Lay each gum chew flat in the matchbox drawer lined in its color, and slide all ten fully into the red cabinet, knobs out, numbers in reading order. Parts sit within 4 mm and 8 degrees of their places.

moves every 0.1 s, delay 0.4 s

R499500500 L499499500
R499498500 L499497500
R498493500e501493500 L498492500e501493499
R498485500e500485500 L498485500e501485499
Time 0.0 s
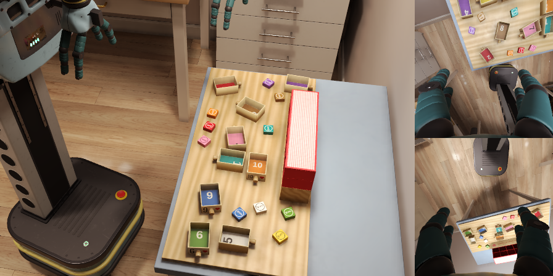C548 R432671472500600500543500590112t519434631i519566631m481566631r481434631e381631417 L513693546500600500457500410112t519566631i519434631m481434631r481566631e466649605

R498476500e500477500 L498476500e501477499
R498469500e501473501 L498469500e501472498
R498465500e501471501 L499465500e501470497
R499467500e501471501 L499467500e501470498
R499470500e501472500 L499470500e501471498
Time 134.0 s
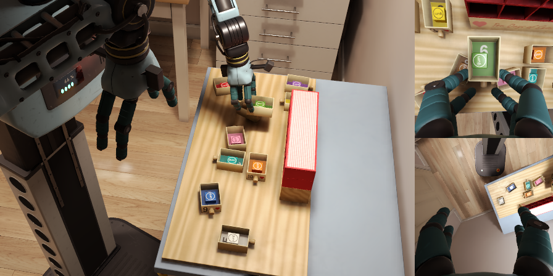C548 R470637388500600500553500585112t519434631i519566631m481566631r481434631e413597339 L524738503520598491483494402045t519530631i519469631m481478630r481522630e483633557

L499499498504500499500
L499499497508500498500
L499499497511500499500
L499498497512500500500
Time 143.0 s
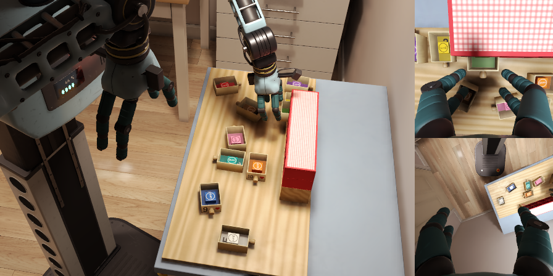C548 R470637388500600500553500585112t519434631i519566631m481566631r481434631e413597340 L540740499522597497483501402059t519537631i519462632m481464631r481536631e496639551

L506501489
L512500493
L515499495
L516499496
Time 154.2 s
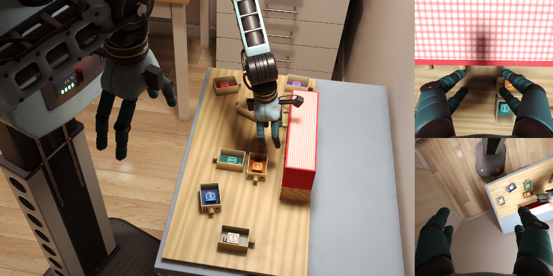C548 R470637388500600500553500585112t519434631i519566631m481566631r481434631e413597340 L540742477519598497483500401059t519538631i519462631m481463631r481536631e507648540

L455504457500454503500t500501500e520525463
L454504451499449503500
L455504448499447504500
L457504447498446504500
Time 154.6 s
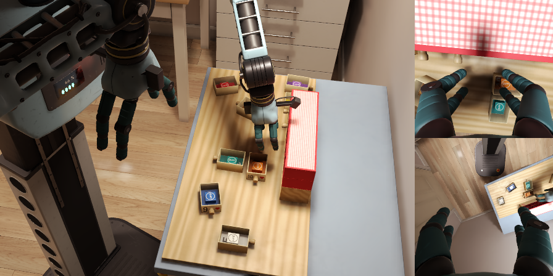C548 R470637388500600500553500585112t519434631i519566631m481566631r481434631e413597340 L535743473518598500500500400058t519538631i519463631m481462631r481538631e510651536

L460504446498446504500
L462504446497446503500
L464504446496446502500
L465504449496448501500
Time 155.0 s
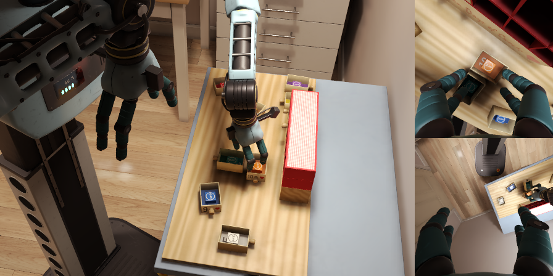C548 R470637388500600500553500585112t519434631i519566631m481566631r481434631e413597340 L521744457512599508553500415060t519538631i519462631m481462631r481538631e516661521

L467504453496451501500
L472503463496459501500
L479502475497471500500
L487501486498483500500
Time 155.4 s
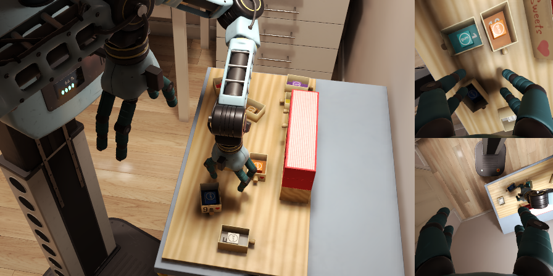C548 R470637388500600500553500585112t519434631i519566631m481566631r481434631e413597340 L509746440503600509592500461060t519538631i519462631m481462631r481538631e515672506

L494500494499492500500
hold
hold
hold
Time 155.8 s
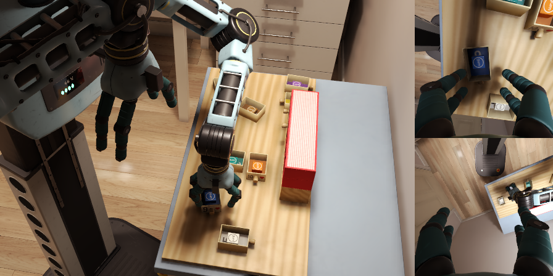C548 R470637388500600500553500585112t519434631i519566631m481566631r481434631e413597340 L501747428499600507600501501060t519538631i519462631m481462631r481538631e513677499

hold
hold
L499500501
hold
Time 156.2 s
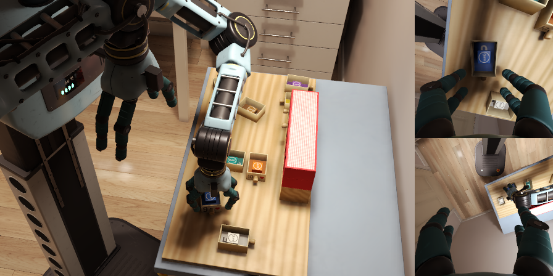C548 R470637388500600500553500585112t519434631i519566631m481566631r481434631e413597340 L500747427499600506600501508060t519538631i519462631m481462631r481538631e512679498

hold
L499505502
L499510502
L499516502
L499518501
L499516500
L499512500t500494500i500505500m500505500r500495500
L499507500t500490500
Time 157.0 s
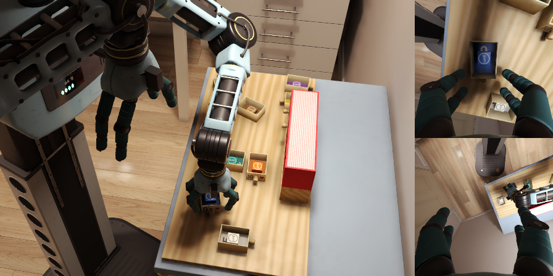C548 R470637388500600500553500585112t519434631i519566631m481566631r481434631e413597340 L500749427499600506600501508060t519538631i519462631m481462631r481538631e512679498

Lt500495500i500505500m500505500r500495500
Lt500495500i500505500m500505500r500495500
Lt500497500i500505500m500505500r500495500
Lt500499500i500501500m500505500r500495500
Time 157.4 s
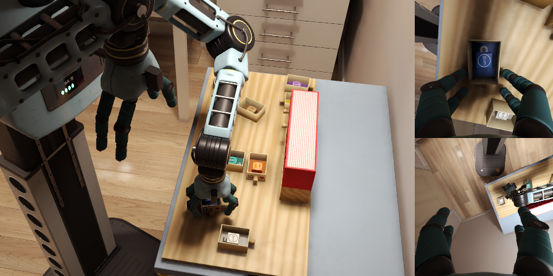C548 R470637388500600500553500585112t519434631i519566631m481566631r481434631e413597340 L499754427499600506600501508056t519536631i519464631m481464631r481536631e510680497

Lt500497499i500505499m500504499
Lt500494499i500509499m500507499r500493499
L499499501
L499494501t500493499i500511498m500506499r500494499
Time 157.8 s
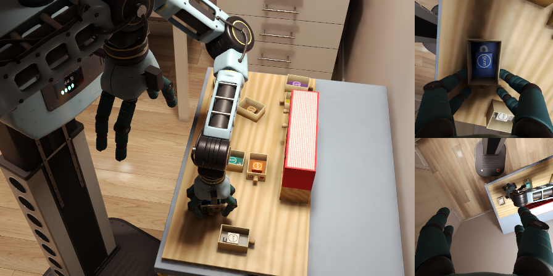C548 R470637388500600500553500585112t519434631i519566631m481566631r481434631e413597340 L499755427499600506600501508047t519531631i519467631m481469631r481531631e510681497

L499488501m500504499
L500479501
L501472501500501500500e509489502
L502471503500506500500t500494499i500509499m500499500r500501500
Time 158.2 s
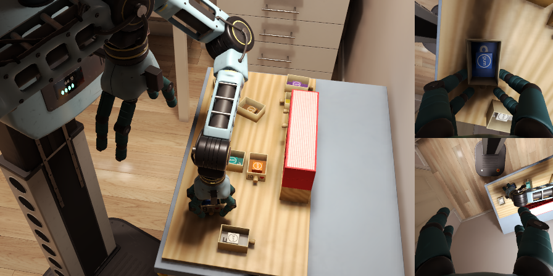C548 R470637388500600500553500585112t519434631i519566631m481566631r481434631e413597340 L499755427499600506600501508046t519530631i519468631m481476630r481525630e510681497

L505476507500512500500t500495499i500508499m500498500r500502500
L509484513501522500500i500507499m500497500
L513491519501531500500r500502500
L515495523501537500500t500494499i500510498m500501500r500499500
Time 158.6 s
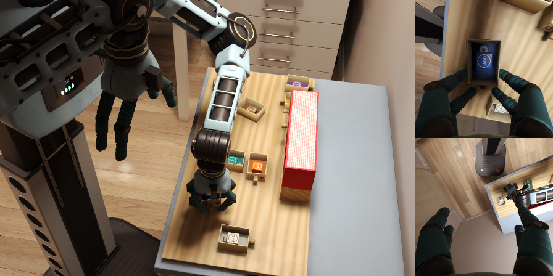C548 R470637388500600500553500585112t519434631i519566631m481566631r481434631e413597340 L500748427499600506600501507045t519530631i519468631m481478630r481522630e512679498

L515496525501539500500m500503500r500498500
L515497525501537499500i500511498
L513497524501534499500t500493499
L513498523501531499500t500494499i500510499
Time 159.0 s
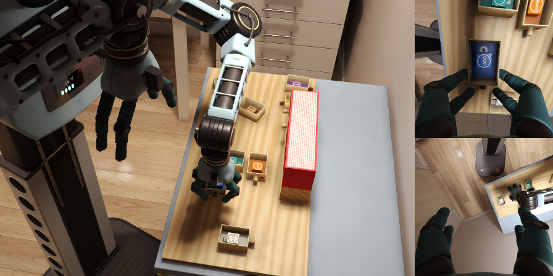C548 R470637388500600500553500585112t519434631i519566631m481566631r481434631e413597340 L503743432501600506597501477045t519529631i519468631m481476630r481524630e515673503

L512498521501529499500i500509499m500499500r500501500
L511498520501527499500t500495499i500507499m500497500r500502500
L511498519501526499500t500496500i500506499m500496501r500503501
L511498518501525500500r500503501
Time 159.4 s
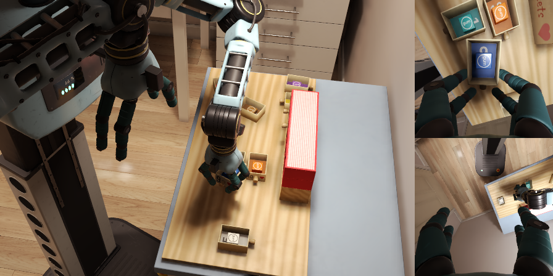C548 R470637388500600500553500585112t519434631i519566631m481566631r481434631e413597340 L508742439504600506583500444045t519529631i519468631m481479630r481522630e517669508

L511498517501524500500t500495499i500509498m500501500r500499500
L512498516501522500500t500494498i500510498
L512498515500521499500
L511498514500521499500t500495500i500509499m500501500
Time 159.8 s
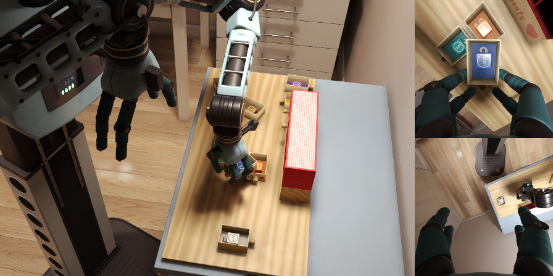C548 R470637388500600500553500585112t519434631i519566631m481566631r481434631e413597340 L512742446506600505562500422046t519530631i519468631m481476630r481524630e517665515

L511498514500520499500t500494500i500510499m500501500
L511498513500520499500r500499499
L512498513500519499500t500494499
L512498513500519499500t500495499i500508499m500498500r500502500
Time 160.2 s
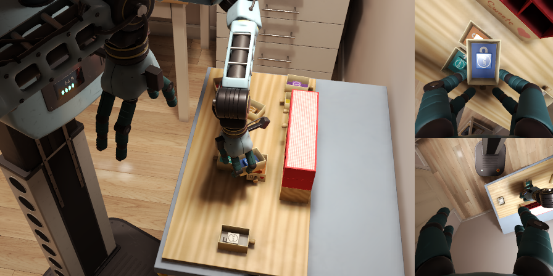C548 R470637388500600500553500585112t519434631i519566631m481566631r481434631e413597340 L516741451508600504540500409045t519529631i519468631m481477630r481523630e516661520

L513498512501519499500t500496499i500506499m500497500r500504501
L513498512501519499500t500497499i500505499m500496500
L513498511500519499500r500504501
L511498510500518500500t500495499i500509498m500501500r500499500
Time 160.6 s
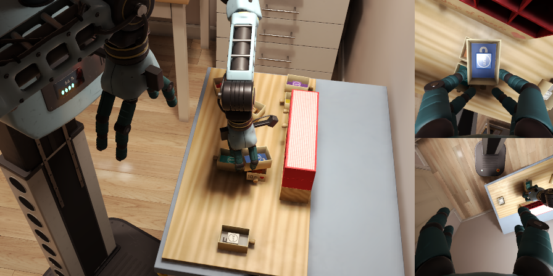C548 R470637388500600500553500585112t519434631i519566631m481566631r481434631e413597340 L520741455509600502519500402045t519529631i519468631m481478630r481522629e515658524

L510498509500515500500t500494499i500511498m500504500r500496499
L507499506500512500500t500493499
L506499505500508499500
hold
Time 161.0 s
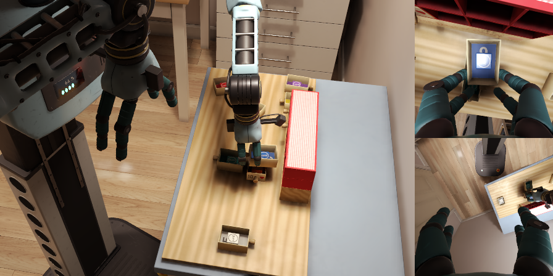C548 R470637388500600500553500585112t519434631i519566631m481566631r481434631e413597340 L524740459510599500497500400046t519530631i519468631m481474630r481526631e514655528

Lt500494499i500510499
L499499500500501500500t500495499i500508499m500498500r500502500
Lt500496499i500507499m500497500r500503501
Li500506499
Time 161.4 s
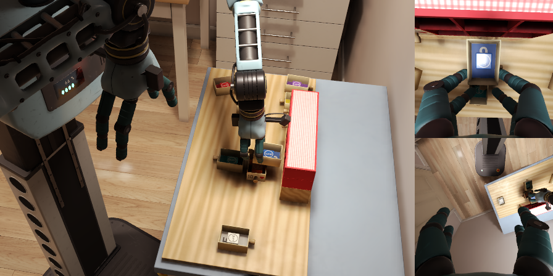C548 R470637388500600500553500585112t519434631i519566631m481566631r481434631e413597340 L527740461510599499484501401045t519529631i519468631m481478630r481523630e513654530

Li500507499
L499499499500500498500t500494499i500511498m500502499r500498499
L499500498499499494500r500497499e501500498
L500500498499499492500
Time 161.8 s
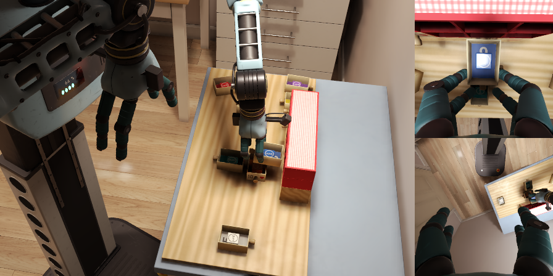C548 R470637388500600500553500585112t519434631i519566631m481566631r481434631e413597340 L527740461510599499483501401046t519529631i519468631m481477630r481524630e513653531

L502500498m500502500
L504500499
L507499498
L511499498
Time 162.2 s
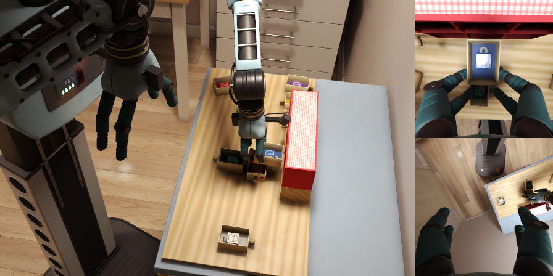C548 R470637388500600500553500585112t519434631i519566631m481566631r481434631e413597340 L527740461513599498483501401045t519529631i519468631m481477629r481523630e513653531

L516499497
L518499497
L520499496
L518499496
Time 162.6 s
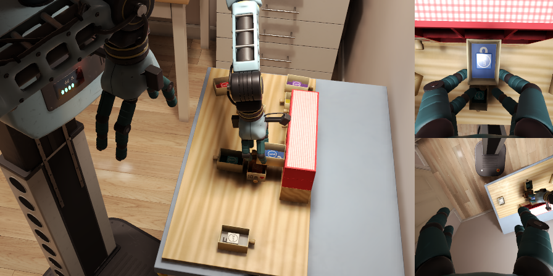C548 R470637388500600500553500585112t519434631i519566631m481566631r481434631e413597340 L529740460517599498484501401045t519529631i519468631m481479629r481522629e513653530

L515499497i500509498m500499500r500501500
L510499498t500497499i500505499
L505499499t500499500i500500501m500501500r500499500
Lt500502500i500498500m500498500r500502500
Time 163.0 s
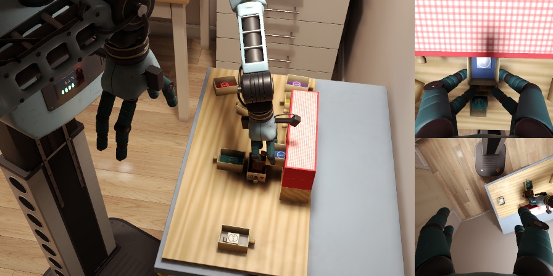C548 R470637388500600500553500585112t519434631i519566631m481566631r481434631e413597340 L536740459517599498484501401045t519529631i519468631m481479629r481522629e515654528

L500499500t500504500i500496500m500496500r500504500
Lt500508500i500493500m500487501r500512501
Lt500507500m500487501r500512501
Lt500504500i500499500m500489501r500510501
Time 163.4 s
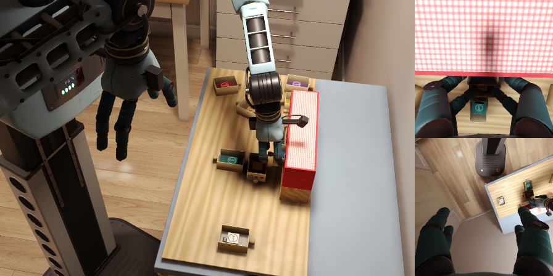C548 R470637388500600500553500585112t519434631i519566631m481566631r481434631e413597340 L539740458517599498484501401047t519530631i519467631m481479629r481522629e515654527

hold
L493500502
L483500505500500499500
L478500506r500501500
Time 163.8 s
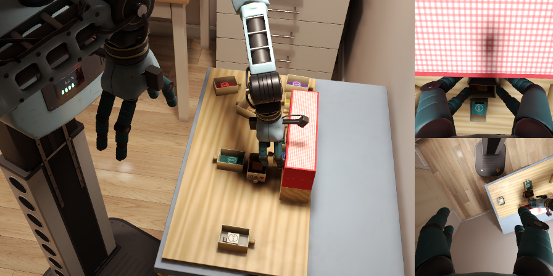C548 R470637388500600500553500585112t519434631i519566631m481566631r481434631e413597340 L539740458517599498484501401060t519537631i519461631m481468630r481533630e515654527

L479500506
L483501507
L485502511
L486503517499501499500
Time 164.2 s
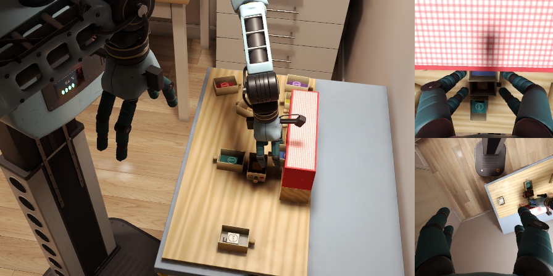C548 R470637388500600500553500585112t519434631i519566631m481566631r481434631e413597340 L537740459518598498484501401059t519538631i519463631m481464631r481536631e515654528

L490504524
L495504525
L502503520
L508502511
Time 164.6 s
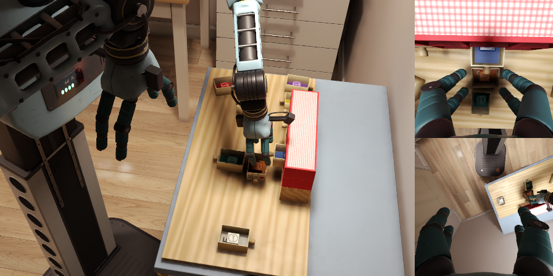C548 R470637388500600500553500585112t519434631i519566631m481566631r481434631e413597340 L531741462518598498484501401059t519538631i519463631m481464631r481536631e513653531

L515501503
L519500498
L521499496
L517499496
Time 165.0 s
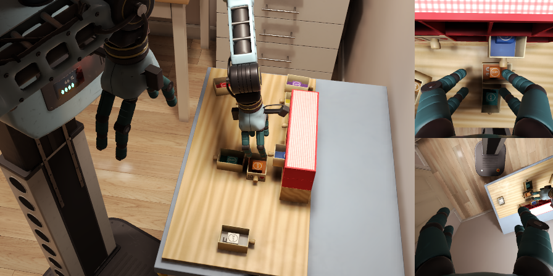C548 R470637388500600500553500585112t519434631i519566631m481566631r481434631e413597340 L531742469519598497483500401059t519538631i519463631m481464631r481536631e509651537

L510499498
hold
Lt500499500
hold
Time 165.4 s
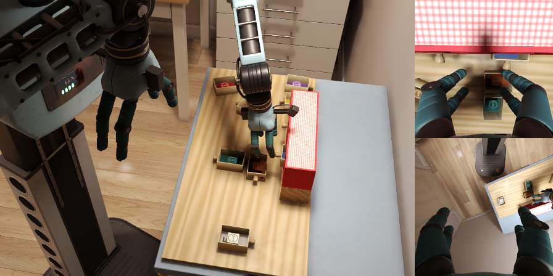C548 R470637388500600500553500585112t519434631i519566631m481566631r481434631e413597340 L536742469519598497483500401059t519538631i519463631m481464631r481536631e510651536

hold
L498500498500497500500
L495500495500493500500t500500501i500499500m500498501r500502501
L489500488500482501500e508505487
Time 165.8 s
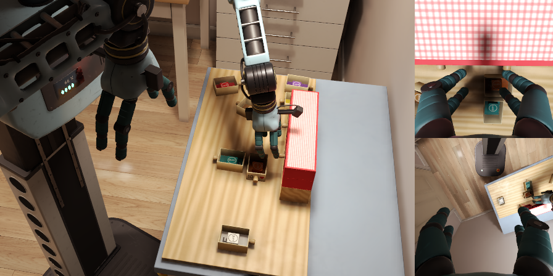C548 R470637388500600500553500585112t519434631i519566631m481566631r481434631e413597340 L538742468519598497483500402059t518538631i519463631m481464631r481536631e511651535

L482501480500471502500r500501500
L477501472500461503500
L475502467500455503500
L475502464499451504500
L477502462499449503500t500501499
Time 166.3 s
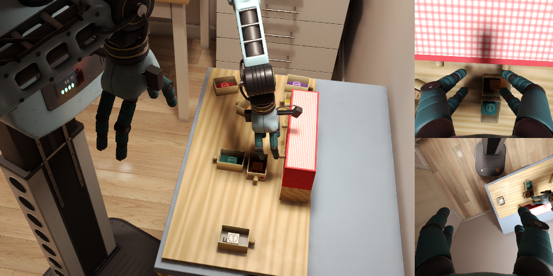C548 R470637388500600500553500585112t519434631i519566631m481566631r481434631e413597340 L536743466519598499494500400059t518537632i519462631m481462631r481538631e513653532

L479502462498449503500
L482502461497449503500
L485502461497449503500
L487502461496449502500e501517466
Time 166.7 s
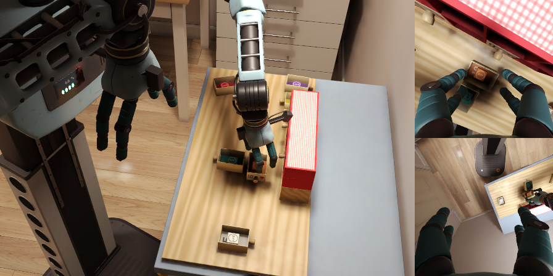C548 R470637388500600500553500585112t519434631i519566631m481566631r481434631e413597340 L530743458514599506536500407060t518538632i519462631m481462632r481538631e516658524

L490502461496449501500
L492502462496450501500
L494502463496450500500
L496502463495450500500
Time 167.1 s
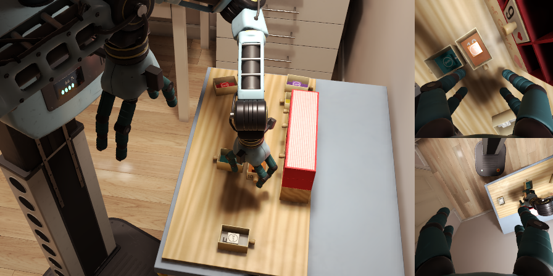C548 R470637388500600500553500585112t519434631i519566631m481566631r481434631e413597340 L524744445506599509581500441060t518538631i519462631m481462632r481538631e517665512

L497502464495449499500
L498502465495449499500
L499502466496449498500
L500502467496449497500
